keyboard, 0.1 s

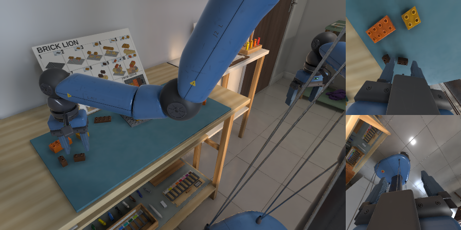R 510 448 737, 0 100 0, 98 0 21, 94. L -288 485 498, 0 100 0, 97 0 23, 45. Camera 539, 1 58 81, 100 -2 0

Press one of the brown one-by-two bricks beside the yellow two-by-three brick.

L> f3
